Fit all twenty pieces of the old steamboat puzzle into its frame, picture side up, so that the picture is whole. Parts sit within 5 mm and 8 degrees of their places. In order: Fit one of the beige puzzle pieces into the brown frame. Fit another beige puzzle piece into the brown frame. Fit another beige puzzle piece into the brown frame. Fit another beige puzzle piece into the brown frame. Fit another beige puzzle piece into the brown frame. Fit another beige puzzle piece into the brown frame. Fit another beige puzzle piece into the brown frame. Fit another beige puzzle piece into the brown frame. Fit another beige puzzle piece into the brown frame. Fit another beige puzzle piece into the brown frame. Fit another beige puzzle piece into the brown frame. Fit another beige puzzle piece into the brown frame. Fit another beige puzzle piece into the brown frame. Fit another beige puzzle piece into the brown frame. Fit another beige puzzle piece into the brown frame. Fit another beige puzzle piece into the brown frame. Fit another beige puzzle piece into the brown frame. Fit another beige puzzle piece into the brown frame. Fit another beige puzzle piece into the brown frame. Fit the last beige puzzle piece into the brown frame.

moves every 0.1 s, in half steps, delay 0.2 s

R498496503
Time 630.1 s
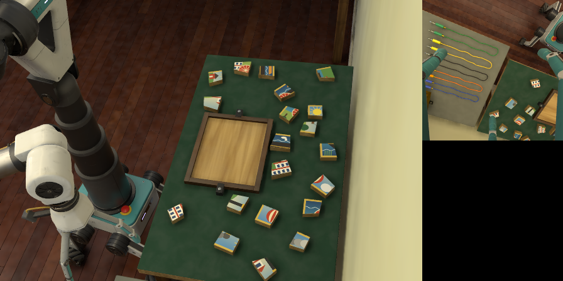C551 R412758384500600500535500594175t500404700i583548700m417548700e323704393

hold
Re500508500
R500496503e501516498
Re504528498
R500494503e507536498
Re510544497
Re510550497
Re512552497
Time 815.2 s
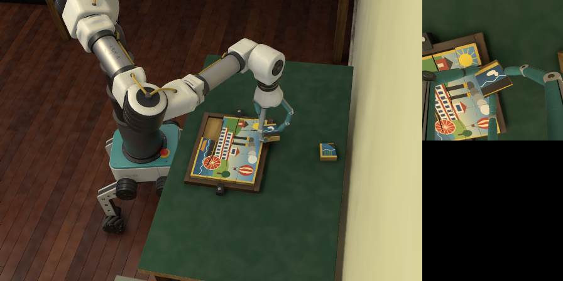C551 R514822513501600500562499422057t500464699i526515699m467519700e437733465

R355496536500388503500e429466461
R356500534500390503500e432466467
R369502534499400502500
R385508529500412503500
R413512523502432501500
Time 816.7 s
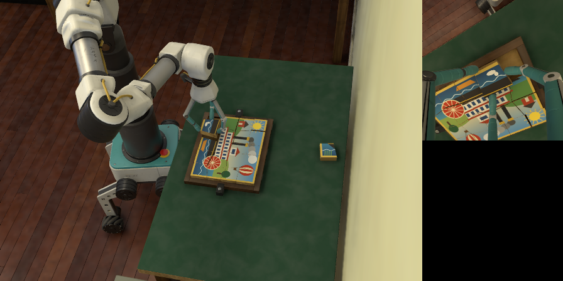C551 R469824524500600500595500533057t500464699i527515699m467519699e416726454

R499520492
R503516487499498494500
R501512488496500489500
R495512496494500482500
R490510503493500479500
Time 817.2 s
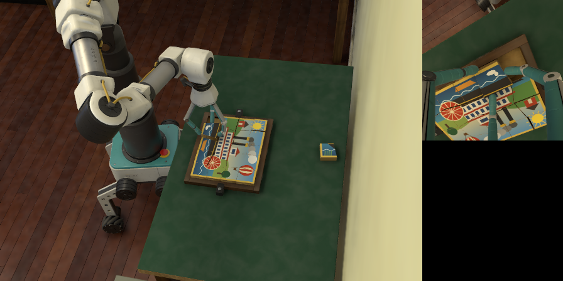C551 R469828522502600500594499533057t500464699i527515699m467519699e415726454

R488508506494500482500t500504499i499500500m505495499
R491504505497500488500t500501500m502498500
Rt500499500i501500500m499500500
Rt500499500i501501500
Rt500498500i502501500m498501500
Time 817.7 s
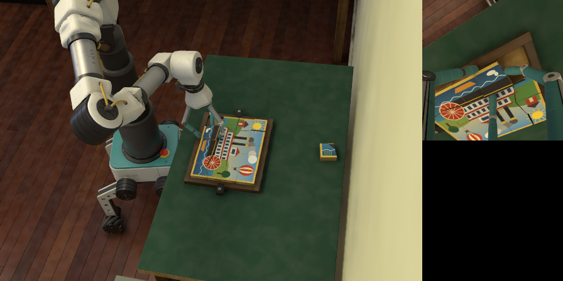C551 R469830522513599496594489534058t500463699i527516699m467520699e412727454

Rt500498500i503502500m498501500
Rt500495500i506503500m495502500
Rt500496500i507504500m495502500
Rt500498500m497501500
Ri503502501m501499500
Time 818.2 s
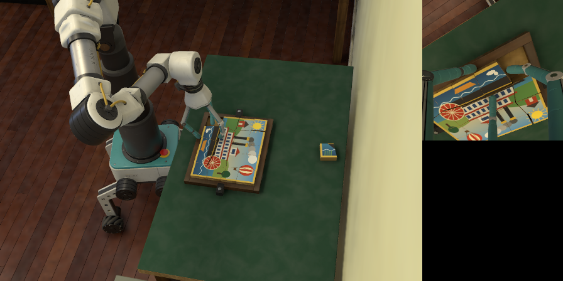C551 R469830522513599496594489533066t500460699i531518699m464521699e412727453

Rm503499500
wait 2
R500480503500498500500
R504464501
R517454498499492502500
R536454493498486503500t500503500i497498500m502498500
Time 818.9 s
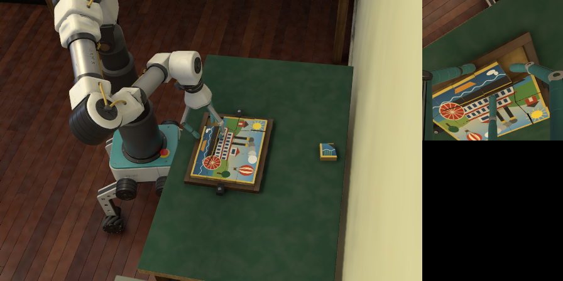C551 R469829522513599496593489534072t500458699i536521700m463522699e412727453

R568464485496474505500t500505500i495497500m504497500
R600472477496462505500t500505500m504497500
R629482469495452506500i496498500m503498500
R645488464495444506500t500506499i492496498m508496499e573506524
R655492462497440508500t500501500i500500499m501500500
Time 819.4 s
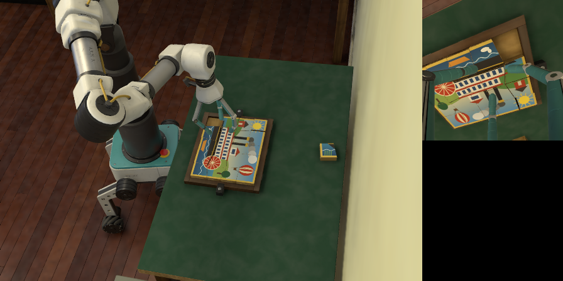C551 R480822519511599497587492548062t500463699i532518700m467519699e415725454

R661494461497438508500t500499500i503501500
R662494462497438508500i504502501
R662494462497438508500
R662494462498438506500
R661496461498438506500e605510570
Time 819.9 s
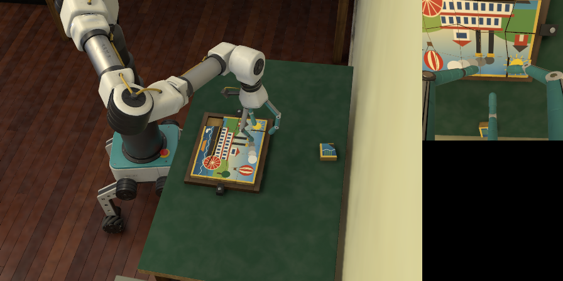C551 R511821511506600498561497579059t500464699i531518699m469518699e431727460

R659496460498438506500e611506582
R659498460498438506500e616504599
R647508463498444503500e613508609
R627518468498450503500
R594528475499462502500
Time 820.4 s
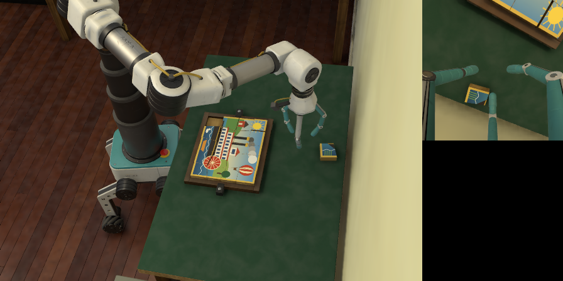C551 R544821503501600500523500597060t500464699i532518699m469518699e453729475

R563530481499472502500
R534522489
R514512496
hold
hold
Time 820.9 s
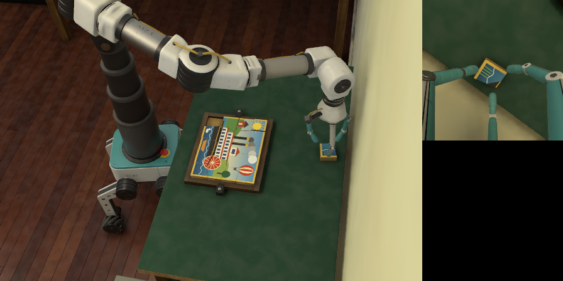C551 R560826499499600501502500600060t500464699i532518699m469518699e470732495

hold
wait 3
R494494501
hold
hold
hold
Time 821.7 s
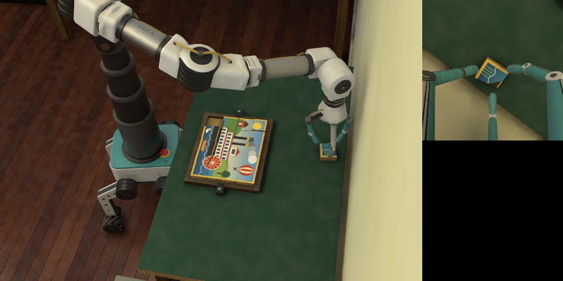C551 R560827499500600500501500600060t500464699i532518699m469518699e470732496

R496496505
hold
hold
R498512503
R498524503500500497500
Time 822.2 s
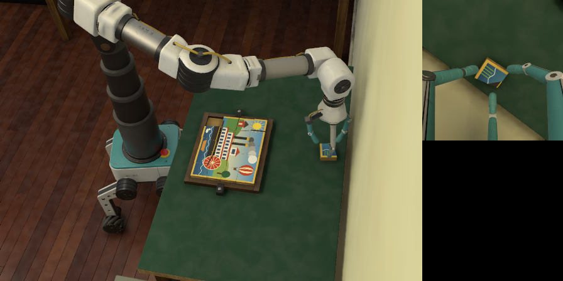C551 R560827499500600500501500600060t500464699i532518699m469518699e470732496

R498532503
R496528502
hold
hold
hold
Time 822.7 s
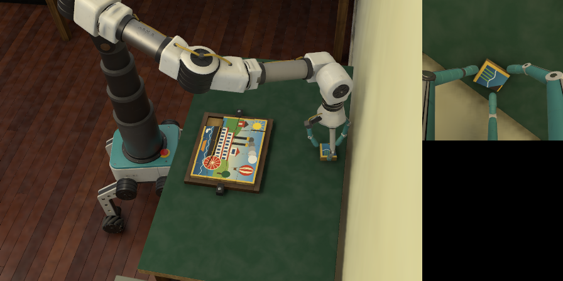C551 R560832499501600500501500600060t500464699i532518699m469518699e470734497

Rt500502500i498499500m502499500
R498498503t500508500i493496500m504497500
Rt500504500i496498500
Rt500504500i496498500m504497500
Rt500499500i499500500m504498500
Rt500502499i497498499m503499499
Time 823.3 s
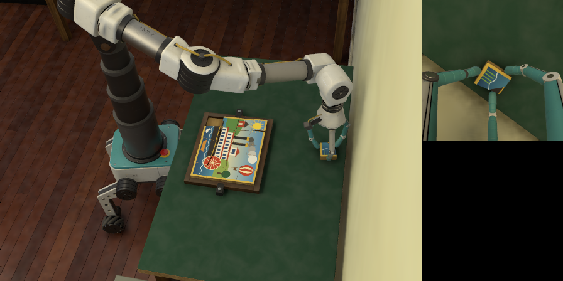C551 R560833499501600500501500600051t500469699i527516699m471516699e470735497

Rt500506499i492496498m507497498
Rm507496498
hold
Rt500504499
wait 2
R496486502
R496474502499500502500
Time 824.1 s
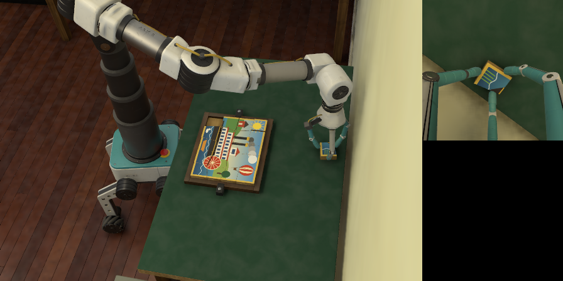C551 R560833499501600500501500600047t500471699i526515699m473515699e470735497

R496456502
R492446504502504501500
R480448510500510500500
R458456518500520500500e471478446
R428466530500536500500e450482425
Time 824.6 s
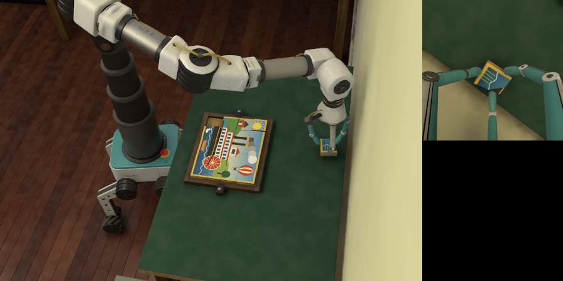C551 R560827499500600500502500600047t500471699i526515699m473515699e470733496

R398476542500554500500
R371486554502570501500
R353492560502580501500
R344494565502584501500
R339496569500586500500
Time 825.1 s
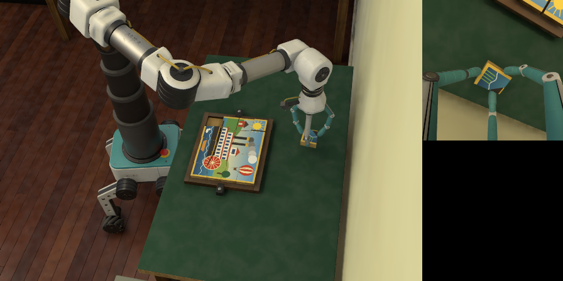C551 R546822504500600499527501596047t500471699i526515699m473515699e459730480

R336498569502588501500
R336498569502590501500e420498447
R339496569502590501500i492498499m508497499e425496453
R339496569502590501500e431496461
R339498569502588501500e436498468
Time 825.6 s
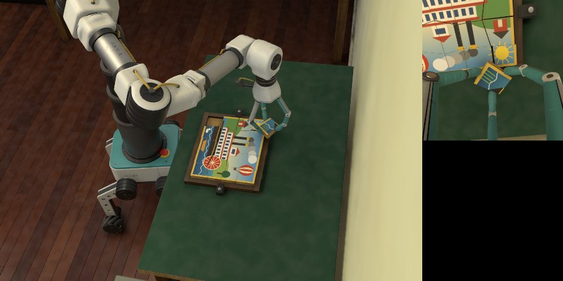C551 R512822518501600499580500560047t500471699i526515699m473515699e441730466

R341500566502588501500
R352504562502580501500
R371508554500572500500
R403512543500554500500
R432514531500538500500
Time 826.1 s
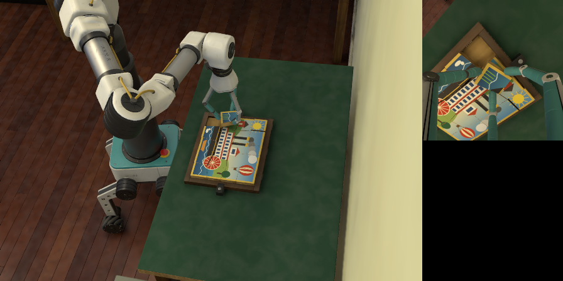C551 R481822531500600499600500506048t500471699i526516700m473516700e429731460

R461512517500522503500
hold
hold
R498498503
hold
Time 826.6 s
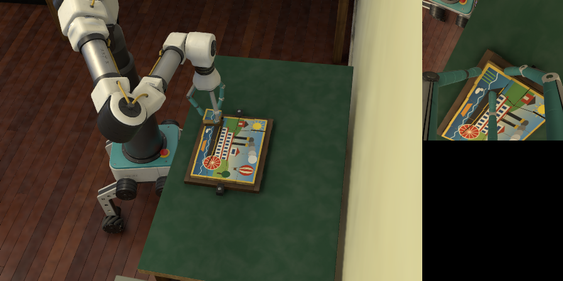C551 R470824535499600499599500484048t500471699i526516700m473516700e425733459

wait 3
R500500503
hold
hold
R499498502
Rt500503500i493496498m509498498
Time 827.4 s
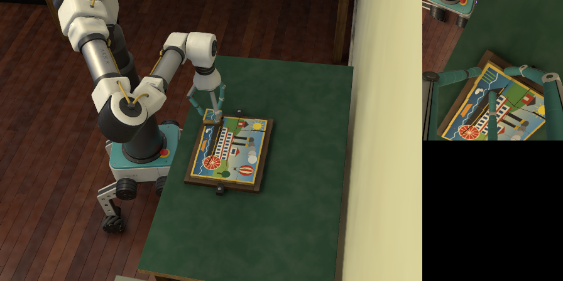C551 R470825536499600499599501484048t500471699i526516700m473516700e425734459

hold
hold
R500506500500500497500
R501516498498500496500i492497498m507496498
R504518495
R505514494495498496500
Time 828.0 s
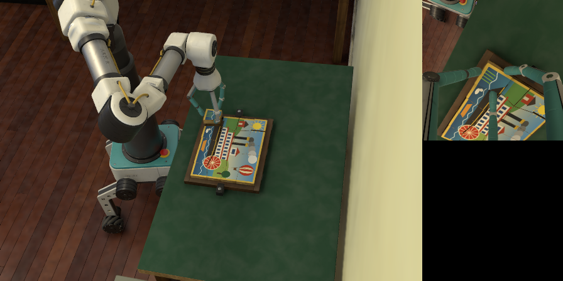C551 R471825535499600499599501484048t500471699i526515699m474516699e425734459

R504510498488500496500
R502512504484500495500
R497510510481500495500
R496508512481500495500t500502500i494499499m506498499
R495504509t500501500i498500500m502499500
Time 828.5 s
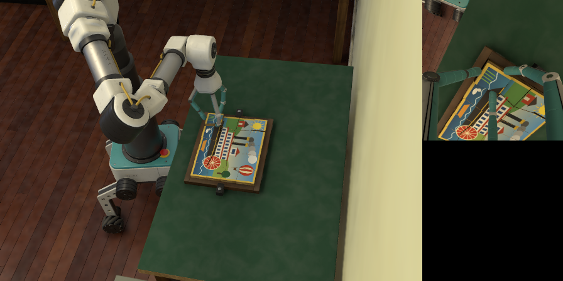C551 R472828534502600494599497484047t500471699i526515699m473516699e426737461

Rt500499500i501500500m499500500
Ri501500500m499501500
Rt500498500i502501500m499501500
Rt500497500i502501500m498501500
Rt500496500i503502500m498501500
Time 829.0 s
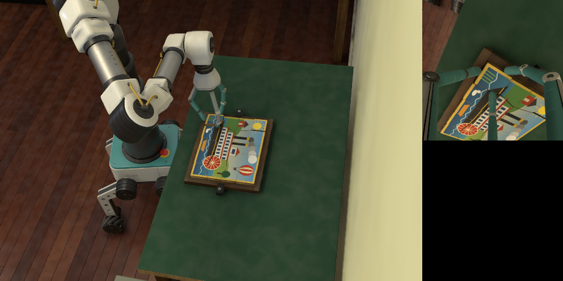C551 R471830535504599486599494484050t500469699i527515700m472516700e430741464

hold
hold
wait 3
R498484499515500504500
R501466496527500508500t500497500i502501500m498501500
R509436495528500507500t500492500i507504500m493504500
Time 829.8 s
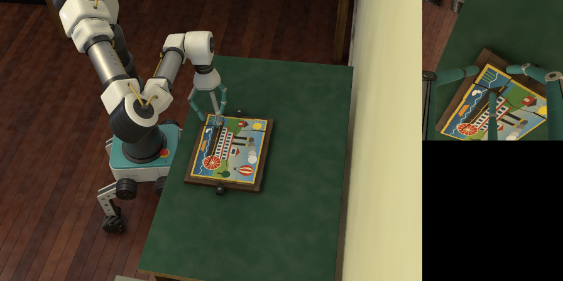C551 R471830535504599486599494484057t500465699i531517700m470518700e430741464

R517414498t500487500i511507500m488507500
R534392502t500487500i511507500m488507500e504444485
R549380503m493504500
R561382500t500497500
R564394500
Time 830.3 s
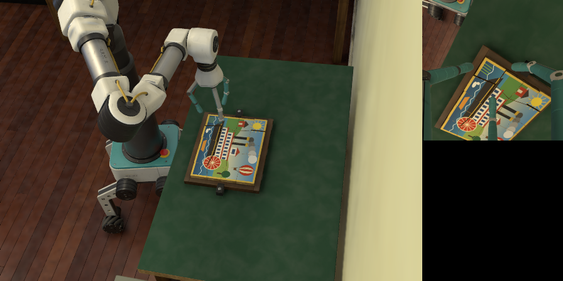C551 R474818535501600499599499484083t500452699i541524700m458524700e426731459

R556418501
R543440501
R524464501
hold
hold
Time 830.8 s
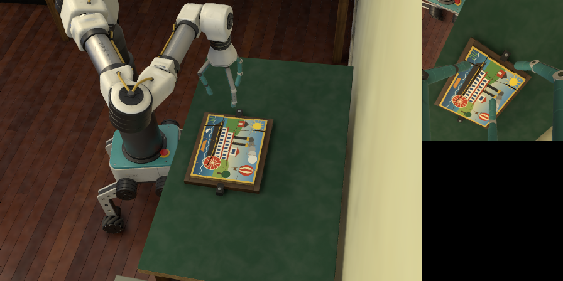C551 R485799534501600500599499484089t500449699i544526700m456526700e432725460

hold
hold
hold
hold
hold
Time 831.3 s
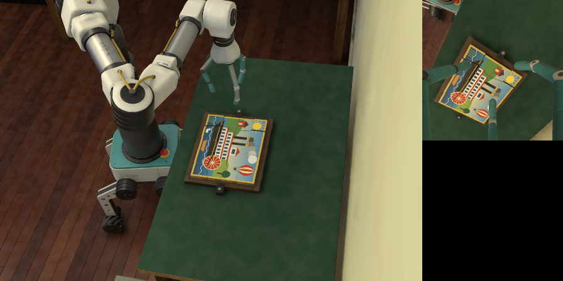C551 R487797534500600500599499484089t500449699i544526700m456526700e433724461

hold
hold
hold
hold
hold
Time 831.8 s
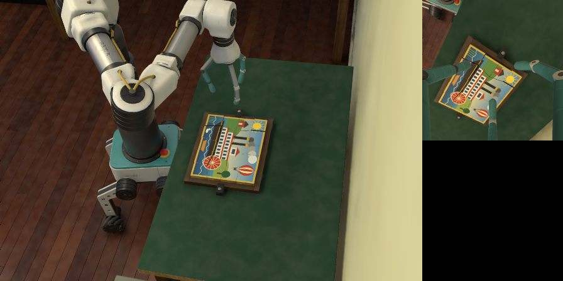C551 R487797534500600500599499484089t500449699i544526700m456526700e433724461

done
